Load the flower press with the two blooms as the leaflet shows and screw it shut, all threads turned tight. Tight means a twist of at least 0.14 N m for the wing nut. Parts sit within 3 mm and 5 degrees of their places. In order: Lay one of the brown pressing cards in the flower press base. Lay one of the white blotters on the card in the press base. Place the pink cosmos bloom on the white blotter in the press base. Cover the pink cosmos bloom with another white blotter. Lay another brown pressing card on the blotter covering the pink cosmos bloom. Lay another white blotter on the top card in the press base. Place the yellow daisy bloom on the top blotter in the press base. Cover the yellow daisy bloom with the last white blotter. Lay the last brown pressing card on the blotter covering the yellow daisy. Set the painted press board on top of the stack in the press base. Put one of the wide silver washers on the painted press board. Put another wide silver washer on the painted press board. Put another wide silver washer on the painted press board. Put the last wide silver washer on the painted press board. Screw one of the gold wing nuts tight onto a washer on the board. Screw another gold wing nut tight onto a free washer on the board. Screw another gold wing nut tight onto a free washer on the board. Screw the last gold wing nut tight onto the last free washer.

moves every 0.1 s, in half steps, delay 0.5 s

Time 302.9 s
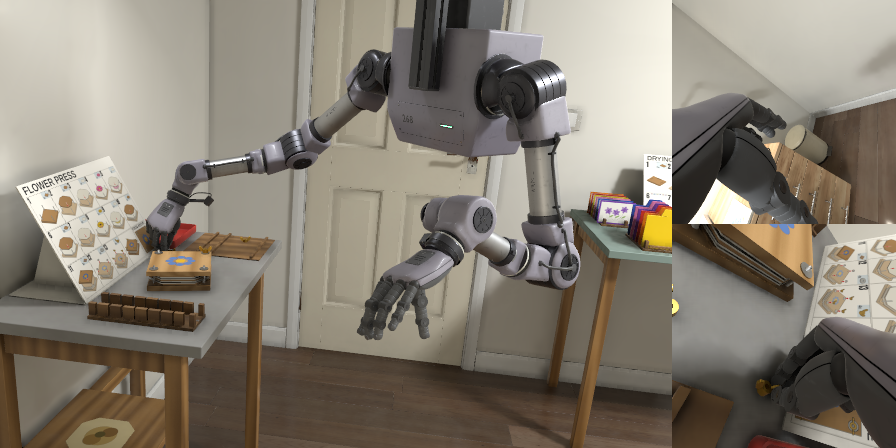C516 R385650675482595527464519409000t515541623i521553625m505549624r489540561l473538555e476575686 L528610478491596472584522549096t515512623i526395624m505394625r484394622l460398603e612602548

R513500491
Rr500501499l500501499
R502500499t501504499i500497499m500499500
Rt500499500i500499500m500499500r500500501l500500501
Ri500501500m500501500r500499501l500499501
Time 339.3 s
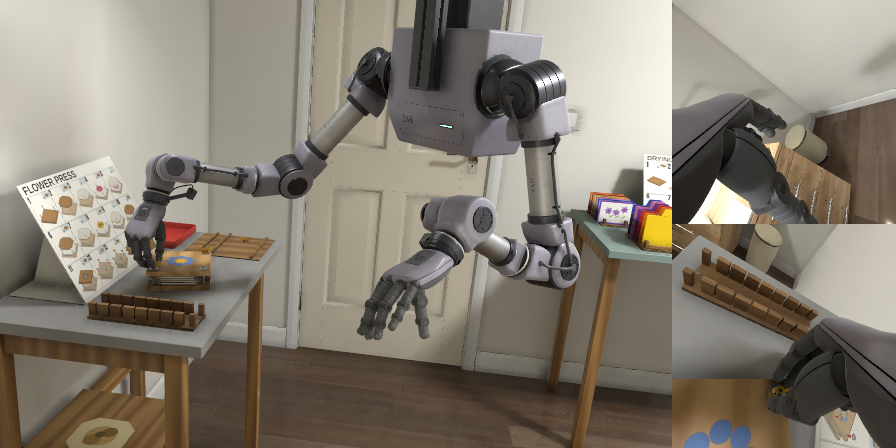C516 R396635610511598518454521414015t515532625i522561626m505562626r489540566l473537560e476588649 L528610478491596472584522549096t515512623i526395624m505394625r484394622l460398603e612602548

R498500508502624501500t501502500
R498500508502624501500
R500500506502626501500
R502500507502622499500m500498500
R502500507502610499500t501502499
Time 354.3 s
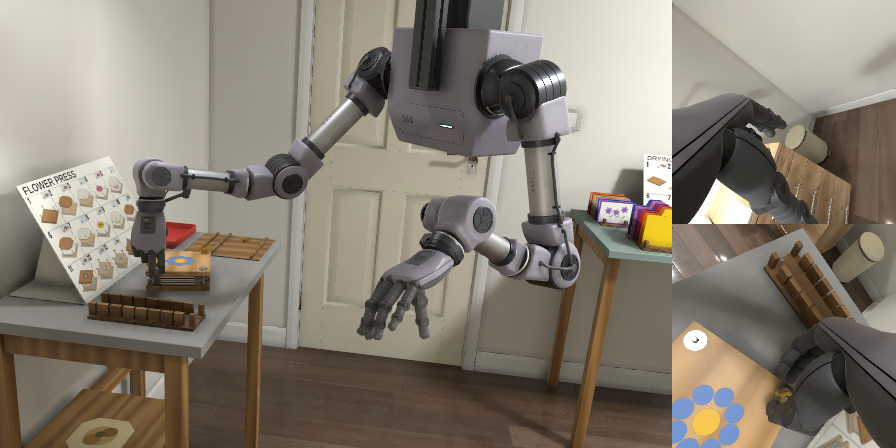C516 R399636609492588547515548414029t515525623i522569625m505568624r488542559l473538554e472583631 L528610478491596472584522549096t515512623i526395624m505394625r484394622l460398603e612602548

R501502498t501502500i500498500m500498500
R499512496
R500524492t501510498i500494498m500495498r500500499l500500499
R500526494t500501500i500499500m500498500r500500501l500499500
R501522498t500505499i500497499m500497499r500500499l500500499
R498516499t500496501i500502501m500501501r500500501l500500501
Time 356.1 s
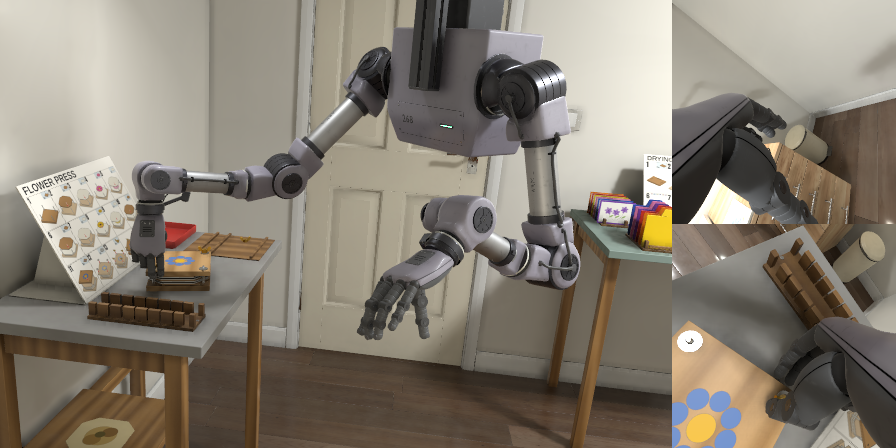C516 R399638608492588547515548414023t515528625i522565625m505566625r489540566l473538560e471583630 L528610478491596472584522549096t515512623i526395624m505394625r484394622l460398603e612602548

R501500498t504528488m500487495r500500497l500500498
Rl500500498
Rt503527489r500501497l500501498
Rr500501497l500501498
Rl500501498
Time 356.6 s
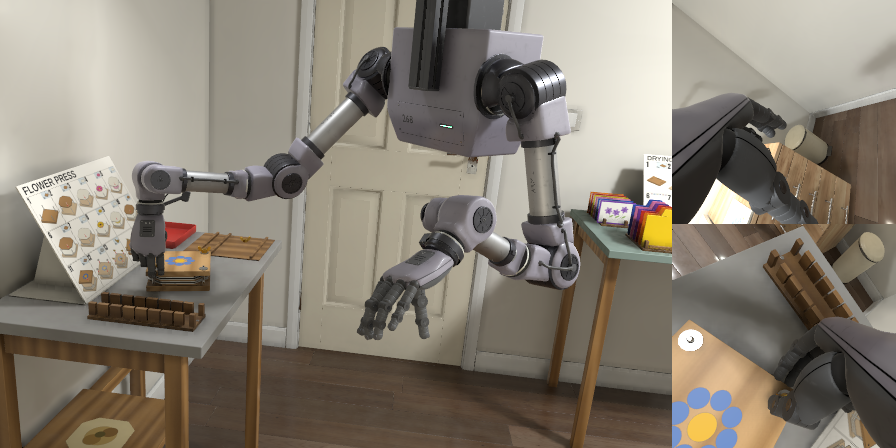C516 R399638608492588547515548413017t515531624i522562624m505564624r489540561l473538556e471583630 L528610478491596472584522549096t515512623i526395624m505394625r484394622l460398603e612602548

Rr500501498
Rr500501499l500501499
Rt504527489r500502499
Rl500501499
hold
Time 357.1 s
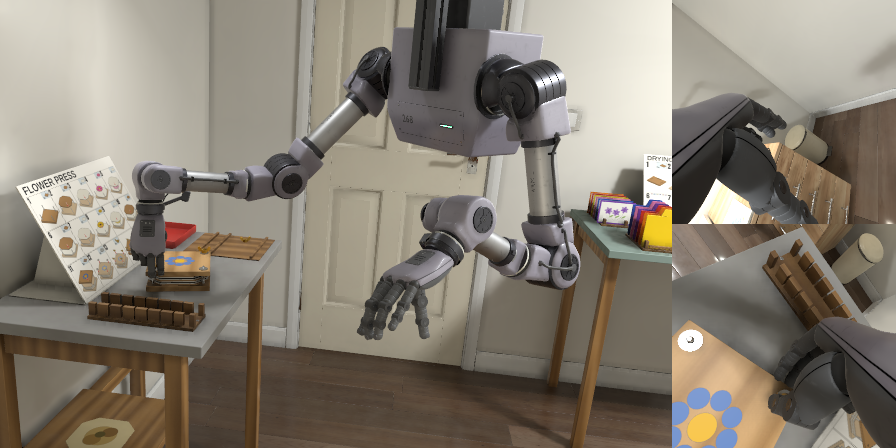C516 R399638608492588547515547413016t515532624i522562624m505564624r488541557l473539553e471583630 L528610478491596472584522549096t515512623i526395624m505394625r484394622l460398603e612602548

hold
hold
hold
hold
hold
hold
hold
hold
hold
hold
hold
hold
hold
hold
hold
Rm500487494
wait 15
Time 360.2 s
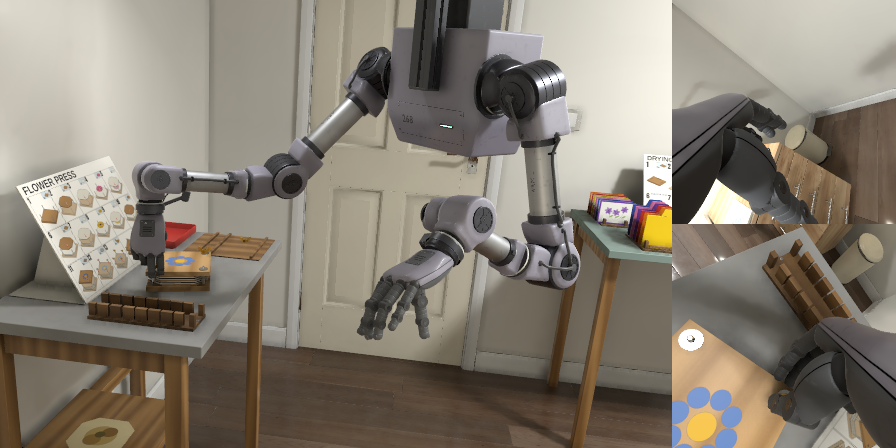C516 R399638608492588547515547413016t515532624i522562624m505563624r488543556l472540551e471583630 L528610478491596472584522549096t515512623i526395624m505394625r484394622l460398603e612602548

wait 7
Rt502519493i499491497m500490496
Rt501506498i500497499m500497499
Rt500499500i500501500m500501500
hold
Ri500501500m500502500
Rt500500499i500501500
R500498500500500500500t500499500i500502500m500502500
R499488502
R499476504m500499500
R499468504t500499500m500499500r500499501l500500501
R499470502t500498500m500500501r500498505l500499504
R500482500i500501501r500497506l501498506
R501494498m500502501r500498507l501498506
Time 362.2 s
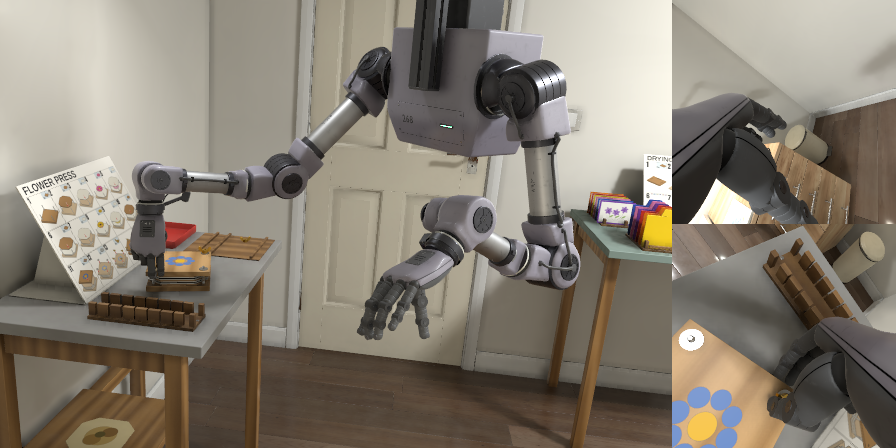C516 R399638608492588547515548414021t515529624i522565625m505566624r488543556l472540551e471583630 L528610478491596472584522549096t515512623i526395624m505394625r484394622l460398603e612602548

Rr500499505l500499504
Rr500500504l500500503
R501498504t500499501r500500503l500500502
R507484519498500499500t500500501
R514474539494498498500
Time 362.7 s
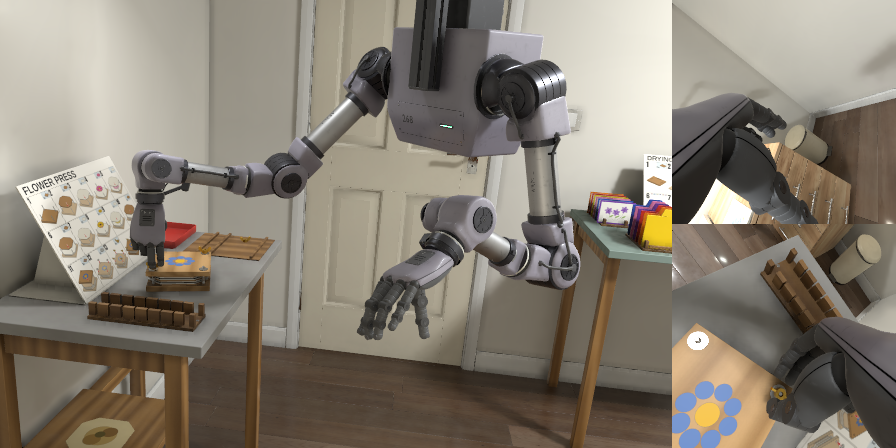C516 R398632609491588547515548413024t515527624i522566625m505566625r488541560l473539554e471582631 L528610478491596472584522549096t515512623i526395624m505394625r484394622l460398603e612602548

R523472573490496497500
R532480600487494496500
R542494624485494496500
R546508638483492493500
R551516649481492493500
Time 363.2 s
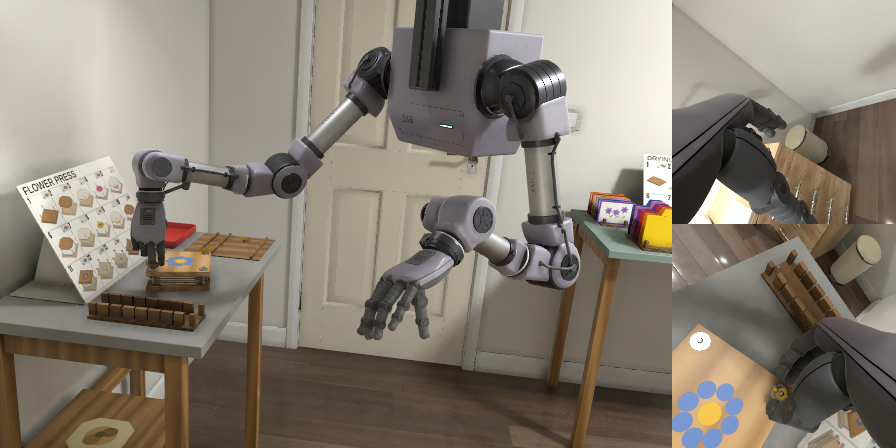C516 R399631610492588547515547413026t515526625i522567626m505567625r489540566l473538559e471583633 L528610478491596472584522549096t515512623i526395624m505394625r484394622l460398603e612602548

R555516659477492492500
R558516664477492492500
R557514659477492492500
R554514656477492494500
R548512648479492494500
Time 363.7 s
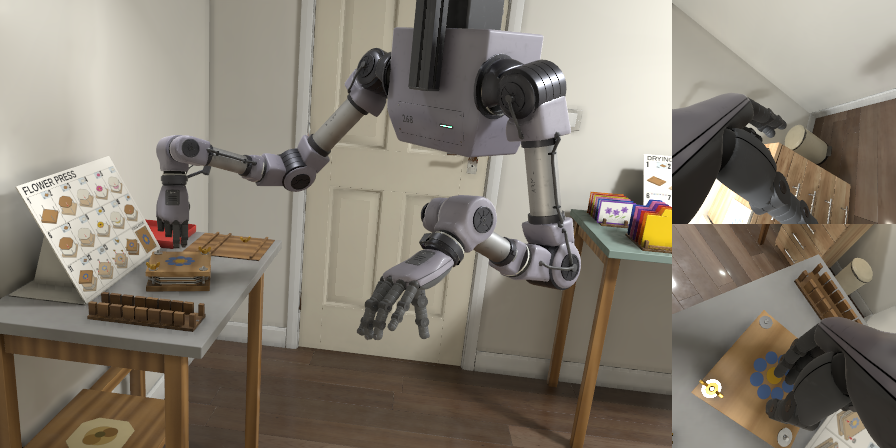C516 R408628635492593536521537409025t515527625i522567626m505567625r489540566l473538559e477584669 L528610478491596472585522549096t515512623i526395624m505394625r484394622l460398603e612602548

R544510645481494495500
R540512638480494497500
R536520622484494498500
R535532605487494496500
R528540572
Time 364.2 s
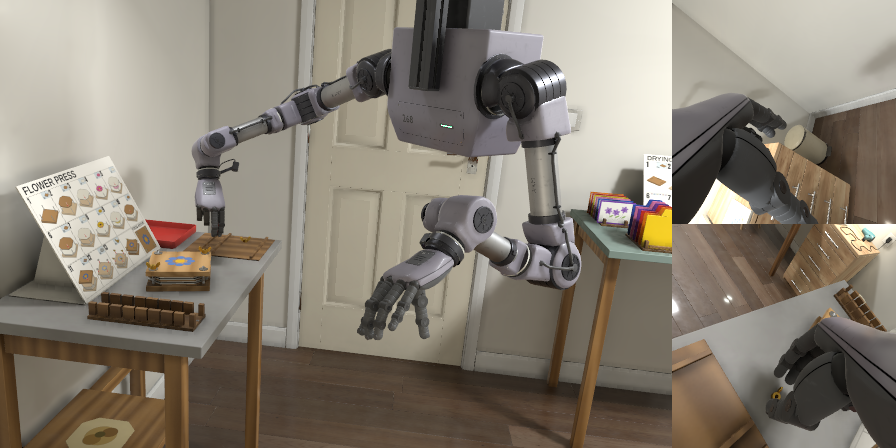C516 R422632671496598520530520407025t515527625i522567626m505567625r489540566l473538559e481542713 L528610478491596472585522549096t515512623i526395624m505394625r484394622l460398603e612602547

R516540538497498497500
R504524514
R499510504500500500500
hold
hold
